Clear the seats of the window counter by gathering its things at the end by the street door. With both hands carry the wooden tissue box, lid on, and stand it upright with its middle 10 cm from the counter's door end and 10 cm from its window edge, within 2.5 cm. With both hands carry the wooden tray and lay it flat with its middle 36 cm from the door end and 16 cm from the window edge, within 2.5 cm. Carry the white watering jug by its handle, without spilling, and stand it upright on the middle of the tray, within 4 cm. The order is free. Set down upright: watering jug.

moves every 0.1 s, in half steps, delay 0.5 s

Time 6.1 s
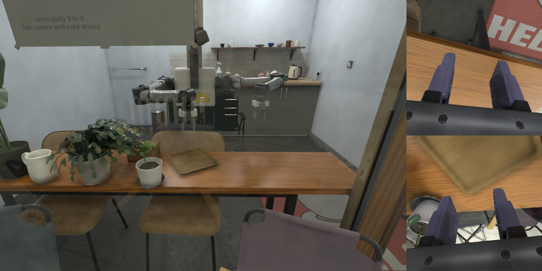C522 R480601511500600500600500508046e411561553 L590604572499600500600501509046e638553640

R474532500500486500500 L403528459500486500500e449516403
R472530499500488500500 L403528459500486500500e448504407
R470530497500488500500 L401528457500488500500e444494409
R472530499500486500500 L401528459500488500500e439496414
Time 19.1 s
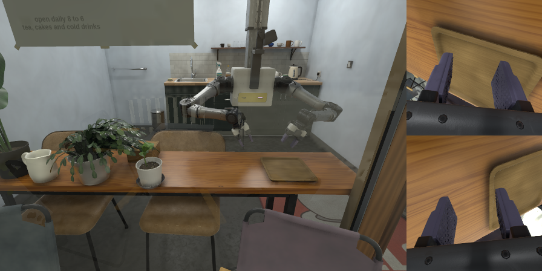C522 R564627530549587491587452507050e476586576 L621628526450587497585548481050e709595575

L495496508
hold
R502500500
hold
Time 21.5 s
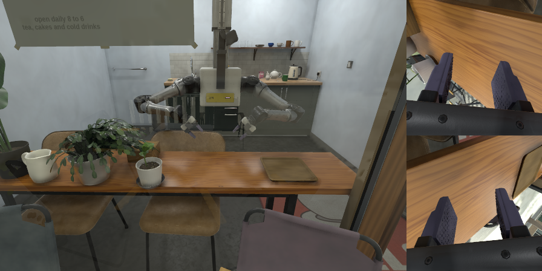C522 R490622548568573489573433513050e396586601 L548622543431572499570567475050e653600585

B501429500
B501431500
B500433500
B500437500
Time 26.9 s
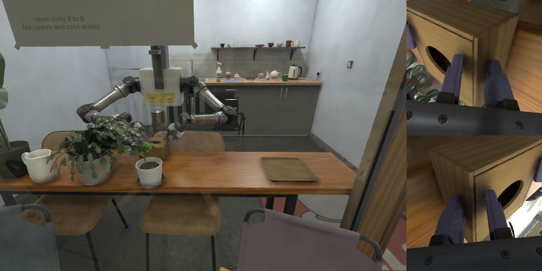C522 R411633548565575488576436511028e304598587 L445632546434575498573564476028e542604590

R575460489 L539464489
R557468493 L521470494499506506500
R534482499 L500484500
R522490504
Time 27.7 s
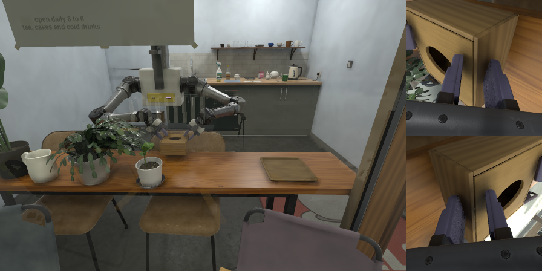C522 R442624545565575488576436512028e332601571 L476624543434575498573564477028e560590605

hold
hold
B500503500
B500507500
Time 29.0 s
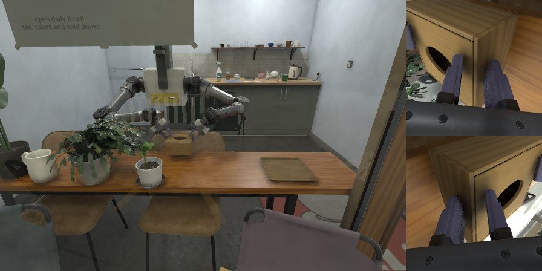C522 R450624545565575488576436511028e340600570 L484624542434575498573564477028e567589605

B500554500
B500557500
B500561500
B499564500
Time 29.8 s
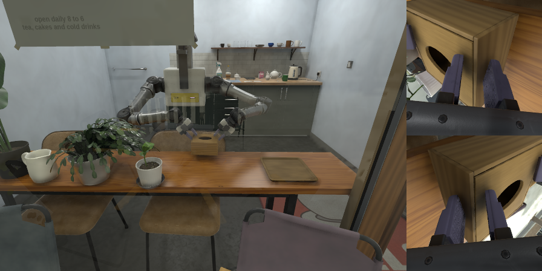C522 R490624543565575488576436511028e378600569 L524624541434575498573564477028e605589604

B499574500
R518498506 B500576500
B500576500
B499576500
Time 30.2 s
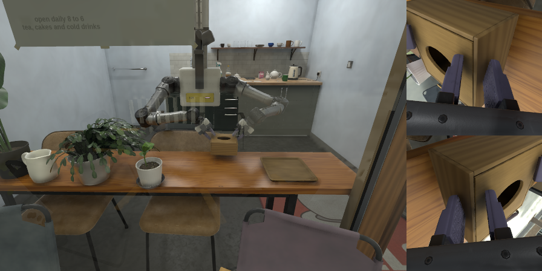C522 R519624543565575488576436511028e406600568 L553624540434575498573564477028e633589603

B499576500
B500576499
B500576499
B499575500
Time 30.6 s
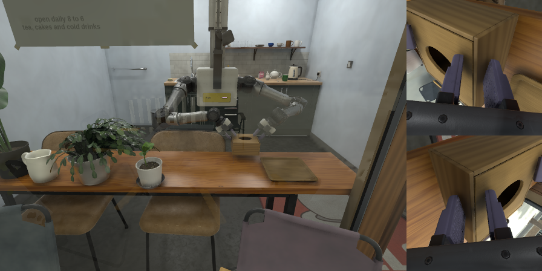C522 R551624542565575488576436511028e438600567 L585624540434575498573564477028e665589602

B499573500
B499571500
B500569500
B500567500
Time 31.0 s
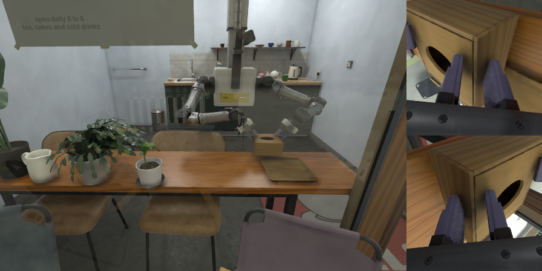C522 R583624541565575488576436511028e470600567 L617624539434575498573564477028e697589601

B499564500
B499561500
B500558500
B500555500
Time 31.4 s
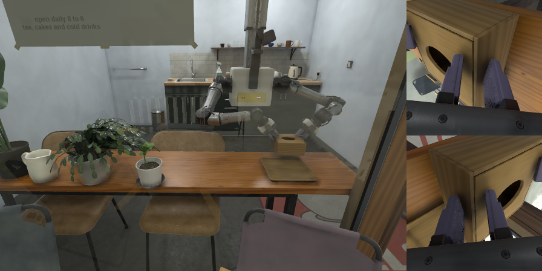C522 R614624540565575488576436511028e502600566 L648624538434575498573564477028e729589601

B499550500
B499546500
B500542500
B500538500
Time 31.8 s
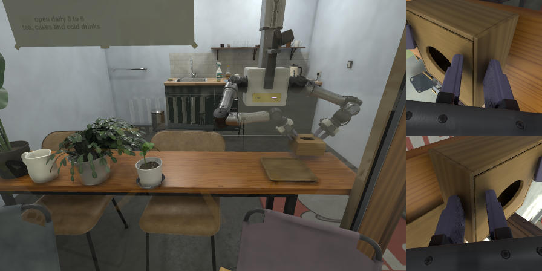C522 R641624540565575488576436511028e529600565 L676624537434575498573564477028e756589600

B500533500
B500528500
B499523500
B499518500
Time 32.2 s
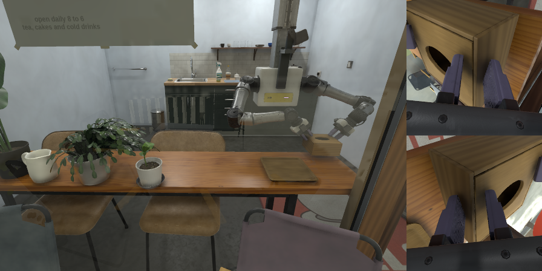C522 R662624539565575488576436511028e551600565 L697624537434575498573564477028e778589599

B500513500
B501508500
hold
hold
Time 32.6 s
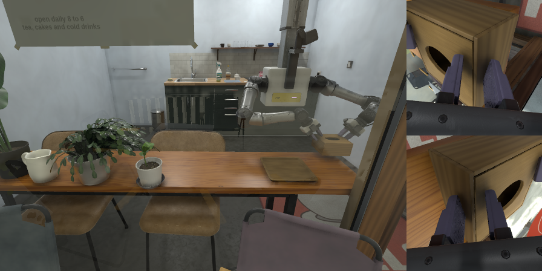C522 R676624538565575487576436511028e566600564 L710624536434575498573564477028e793589599

hold
hold
hold
hold
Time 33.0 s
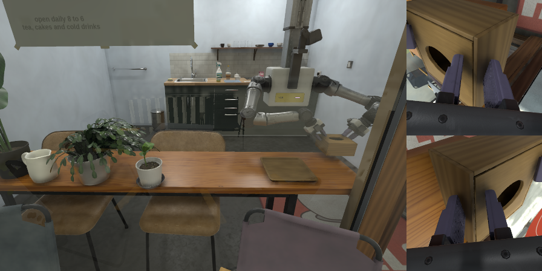C522 R681624538565575487576436511028e572600564 L715624536434575498573564477028e799589598

hold
R516496501 L480498502
R513498491 L477500492
R508498475 L472500475
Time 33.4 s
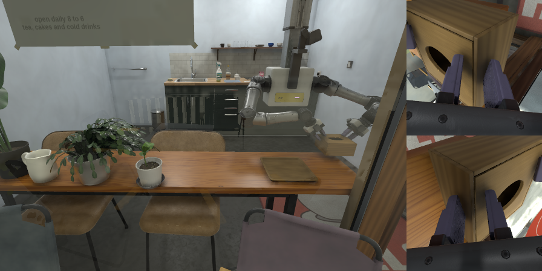C522 R680624538565575487576436511028e572600564 L714624536434575498573564477028e799589598

R499500450499494494500 L462504452499504506500
R490500429 L454506434499502506500
R485502416498492496500 L449506421
R484504414 L449506417500502504500
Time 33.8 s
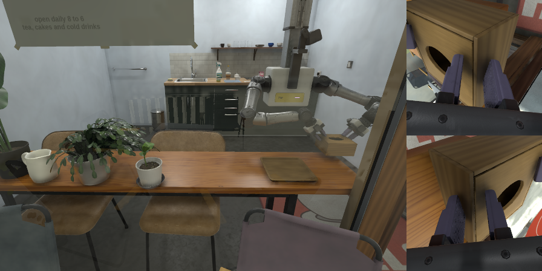C522 R680624538565575488576436511028e572600564 L714624536434575498573564477028e799589598

R486504412499492494500 L449506415
R486504412 L449506415
R486502412 L449504415499502506500
R484504412498494496500 L448504413
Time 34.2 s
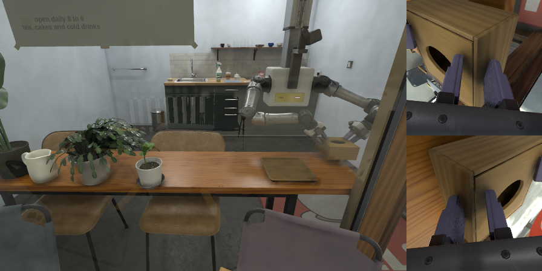C522 R676625526565575488576436512028e571598563 L710625524433574498573565478028e793593591

R486504412498492496500 L449506415498502504500
R487504417 L451506419498502504500e419492440
R492508431 L456510432
R499514450498494496500 L462514448500502504500
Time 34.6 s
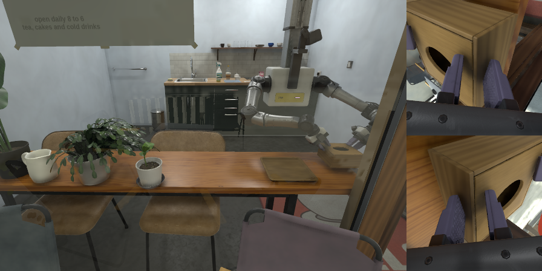C522 R670627507566575490575435513028e573596561 L704627506434575497573564479028e780597577

R508520475 L470522473
R515522493 L477524492
R518518502 L482520500498504504500
R520512504 L482512502
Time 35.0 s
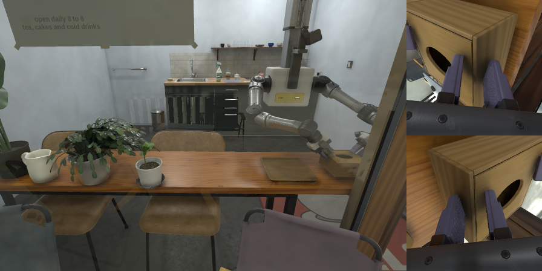C522 R663629488566575491575435515028e581594558 L697629488433574496573565480028e765596565

hold
hold
L482500502
hold
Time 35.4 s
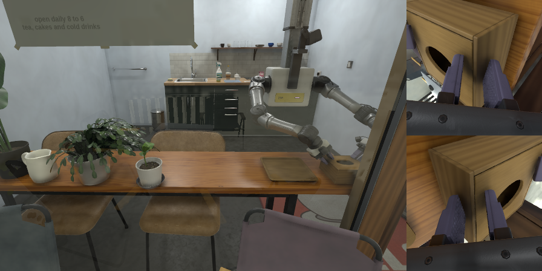C522 R661633483566575491575436515028e588593556 L695633482433575495574565480028e756596560

R518498504498496496516 L482500502500504504516
hold
hold
hold
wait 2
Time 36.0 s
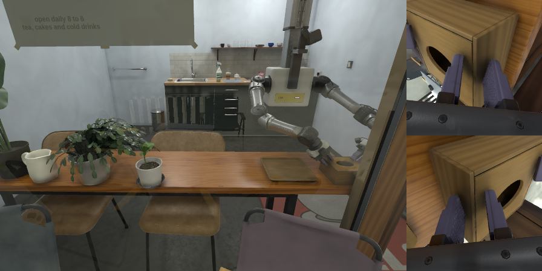C522 R661635483566575491575435515028e588594557 L695634482433574495574565480028e756597561

R506498505 L494500503
R497492506 L502494504
R487484509 L513484507
R467472513 L531470511
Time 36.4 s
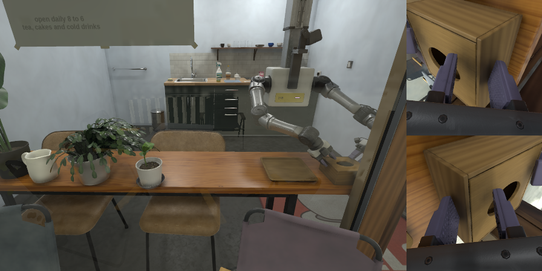C522 R662634483567574491574435516044e589594557 L694634482433574495573565480044e755597560

R450464520502504500504 L543462516500500500504
R443464533506512505500 L538464526500500496500
R442468545509518509500 L525472536501498492500
R441474555511524511500 L512478545501496490500
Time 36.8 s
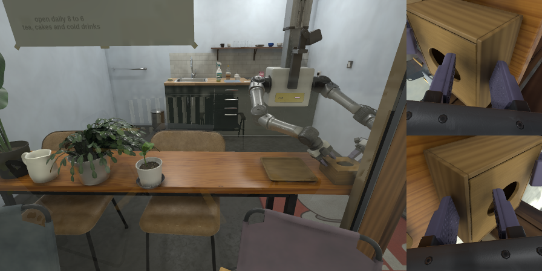C522 R662634483567574491574435517044e588594557 L694634483432574496573565479044e755597561

R442476559513528513500 L506480549501496488500e544482522
R442478561515530513500 L503480551501496488500
R442476559515532513500 L504480549501496488500
R442478561515532513500 L504482549503496486500
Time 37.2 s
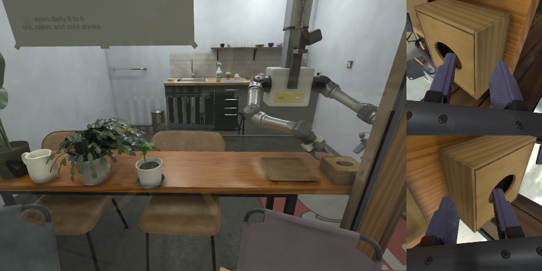C522 R653627488566575490575435513046e575593559 L701627486433574496573565479044e763595564

R442476561515530513500 L504482549503496486500
R440476561517530514500 L504482549501496488500
R442478561517532514500 L504480549501496488500
R442478561515532513500 L503480551501496488500
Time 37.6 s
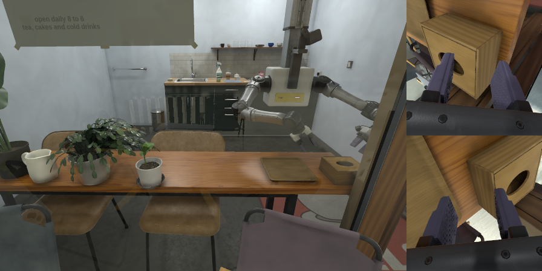C522 R641622500556581485581442492048e558588565 L703622496440580494579558482048e773592569

R442478561515530515500 L504480549501496488500
R442478563515530515500 L504482549501496486500
R442476563515530513500 L504480549503496486500
R440476561515532513500 L503482551503496488500
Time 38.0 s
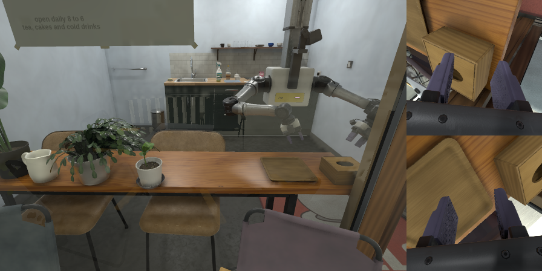C522 R628617513544588482582452467048e545583572 L704619507448585493585551485048e779589573

R440476563515532513500 L503480551501496488500
R442476563515530515500 L504480549501496488500
R442476563517530516500 L504480549501496486500e512478505
R442476563517532514500 L502482548503496486500e510478503
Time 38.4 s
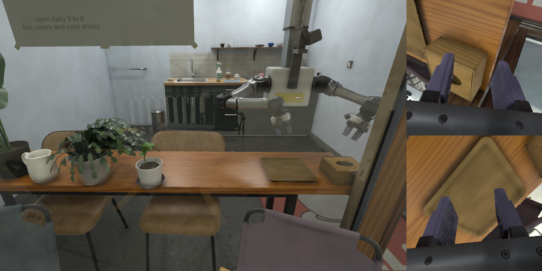C522 R616612526531594483576465445048e535577580 L704614517456590492590543488048e784586576

R442476563515532513500 L504480549501496488500
R444476561515530513500 L504482549501498488500
R449478558515526513500 L504482545501498488500
R462482543511520509500 L501488532503498492500
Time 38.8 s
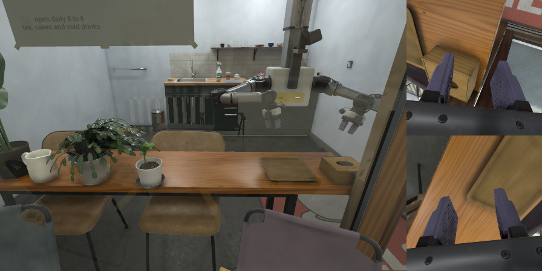C522 R604607540518598487563478426048e526572589 L705610528465593491594534492048e787583578

R476488526507514507500 L500492520503498494500
R487494511 L501496510
R496498504
hold
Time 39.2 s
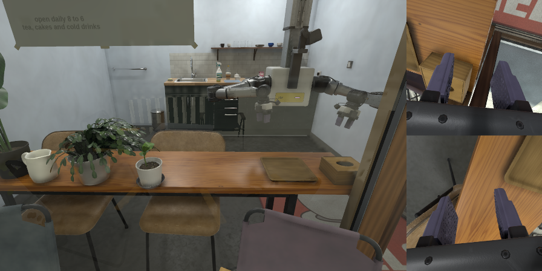C522 R591602553506600494546492411048e520567598 L706606538474596491597525495048e789579579

hold
hold
B500498500
B500494500
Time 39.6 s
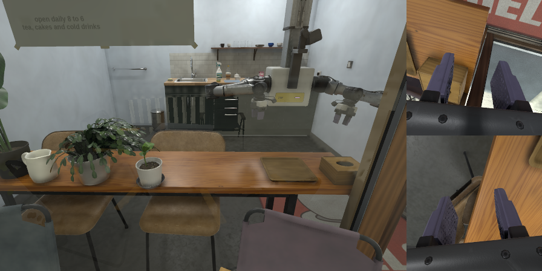C522 R585599560500600500536500407048e517565603 L706604543479597492598521496048e789577579

B500490501
B500486501
R498500500 B500482502
B500478502
B500475502
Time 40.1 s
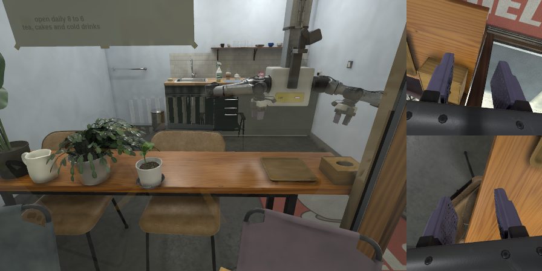C522 R585599560500600500536500407048e517565604 L706604543479598492598521496048e789577579

B500471502
B500467503
B500463503
B500460503
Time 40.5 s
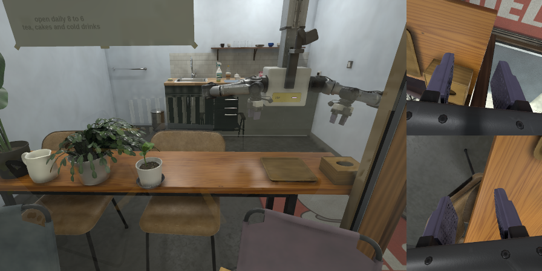C522 R579599560500600500537500407048e512565603 L700604544479597492598521497048e784577579

B500457503
B500453504
B499450504
B499447504
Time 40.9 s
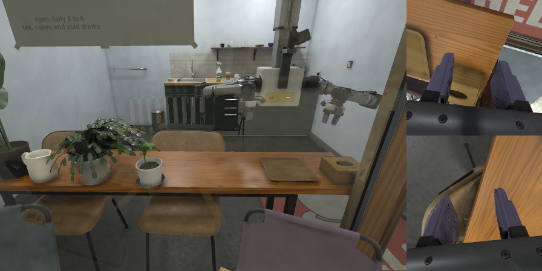C522 R567599560500600500537500407048e500565603 L688604545479597492598521497048e772577580

B500444505
B499441505
B498439505
B498436505
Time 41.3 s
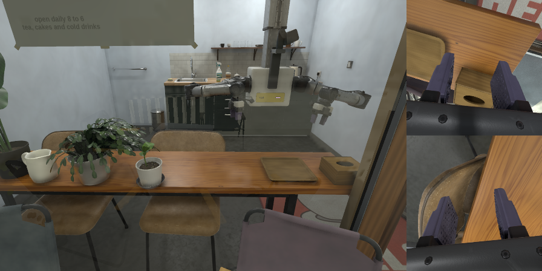C522 R549599559500600500538500408048e482565602 L670604546479597492598521498048e754577582

B498434505
B498432505
B498430506
B497428506
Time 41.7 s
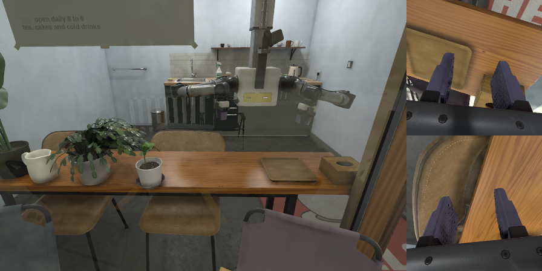C522 R526599559500600500539500408048e459565600 L647604547479597491598521500048e732577585

B496427506
B496426506
B496425506
B496423506
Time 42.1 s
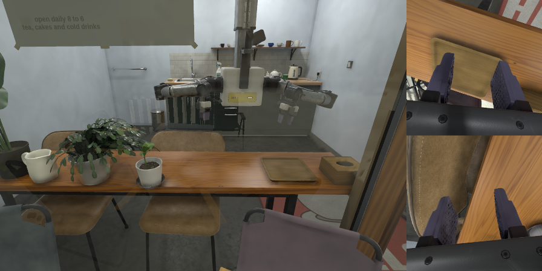C522 R499599559500600500541500409048e432565599 L620604548480597491598521501048e705577587

B496423506
B495422506
B494423506
B494423507
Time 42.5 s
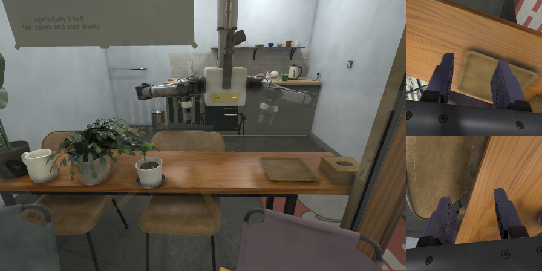C522 R469599559500600500542500409048e402565597 L591604551480597491598521503048e675577591

B494423507
B493423506
B493423506
B493425506
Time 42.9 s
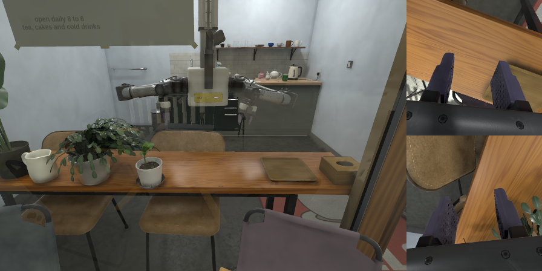C522 R438599558500600500544500410048e370565596 L559604552480597490598521505048e643577594

B492426506
B492427506
B493428506
B492430505
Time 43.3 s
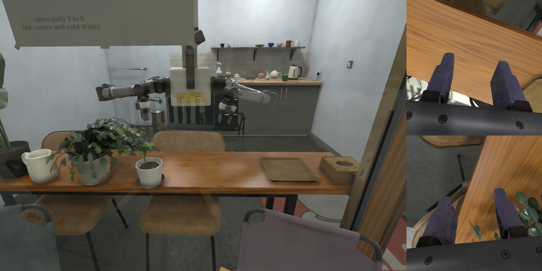C522 R406599558500600500546500411048e338565594 L528604554480597490598521507048e611577597

B491432505
B492434505
B493436506
B492439505
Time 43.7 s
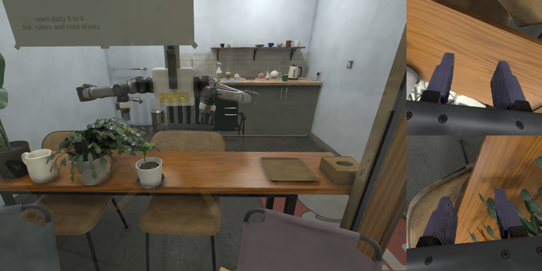C522 R377599558500600500547500412048e307565592 L499604556480597490597521509048e580577601

B492441505
B492444504
B492447504
B493450504
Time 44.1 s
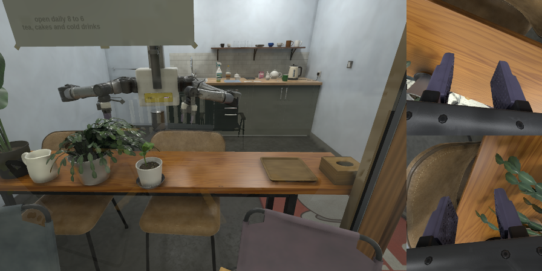C522 R349599557500600500549500413048e279565591 L471604558480597489597521510048e552577604

B493453504
B493456504
B494460504
B495464503
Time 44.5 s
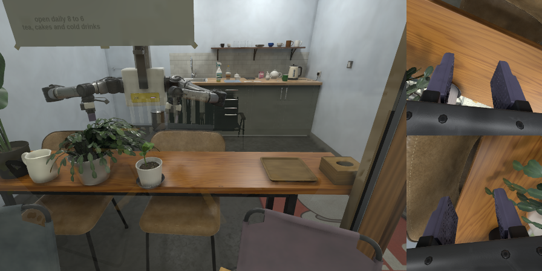C522 R325599557500600500550500413048e254565590 L447604559481597489597521511048e527577606

B495467502
B495470502
B495474502
B496478502
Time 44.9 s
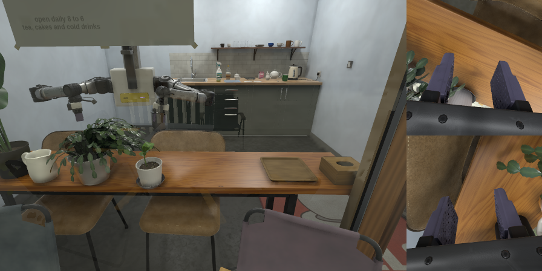C522 R307599557500600500551500414048e234565589 L429604561481597489597521513048e507577609

B498482502
B498486501
B498490501
B499494500
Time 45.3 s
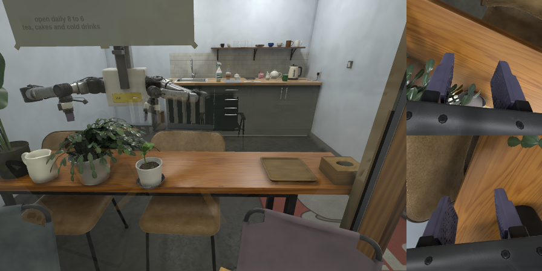C522 R294599557500600500552500414048e220565588 L415604561481597489597521513048e493577610

hold
hold
hold
hold
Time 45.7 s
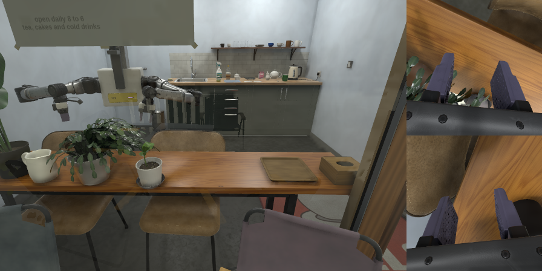C522 R287599556500600500552500415048e213565588 L409604561481597488597521514048e485577611

hold
hold
hold
hold
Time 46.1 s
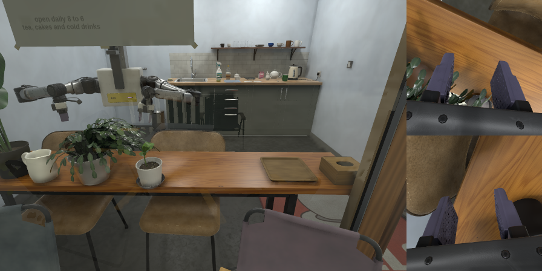C522 R286599557500600500552500415048e211565588 L408604562481597489597521514048e483577611

R499502488500504500500
R496504474500510500500
R494506451500518500500
R492508431500524500500
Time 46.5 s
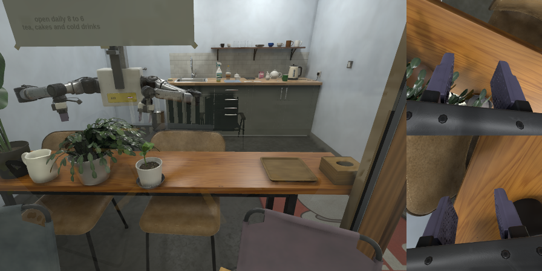C522 R286599557500600500552500415048e211565588 L408604562481597489597521514048e483577611

R492510415500530500500
R488510407500534500500
R489510405500536500500
R489510403498536502500
R489510403498534502500
